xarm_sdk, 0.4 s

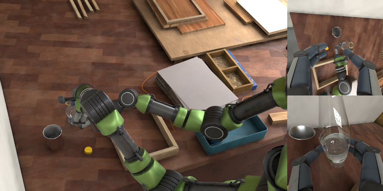R 842 -74 119, 93 6 -35, 19 -91 36, 54, tips 0 -33 144, 12 37 146, -12 38 146. L 755 65 312, 46 -11 -88, 51 -78 36, 42, tips 0 30 145, 12 -29 147, -12 -29 147. Camera 242 817 1344, 23 -65 -72, -92 -39 6
right.set_servo_cartesian([841.8, -73.7, 118.6, 134.4, -59.6, 53.2])
right.set_gripper_position(362)
right.move_thumb(0.0, -33.5, 144.4)
right.move_index(11.5, 36.5, 146.4)
right.move_middle(-11.5, 38.1, 146.4)
left.set_servo_cartesian([754.8, 64.7, 311.8, 157.8, -17.6, 40.2])
left.set_gripper_position(282)
left.move_thumb(0.0, 30.0, 145.3)
left.move_index(11.5, -28.9, 146.6)
left.move_middle(-11.5, -28.9, 146.6)

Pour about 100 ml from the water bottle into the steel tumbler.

right.set_servo_cartesian([861.8, -80.5, 113.9, 114.4, -44.9, 68.4])
right.set_gripper_position(262)
right.move_thumb(0.0, -4.8, 135.6)
right.move_index(11.5, 9.7, 140.3)
right.move_middle(-11.5, 13.2, 141.3)
left.set_servo_cartesian([754.5, 64.7, 312.0, 157.8, -17.6, 40.2])
left.set_gripper_position(281)
left.move_thumb(0.0, 30.2, 145.3)
left.move_index(11.5, -28.7, 146.7)
left.move_middle(-11.5, -28.7, 146.7)
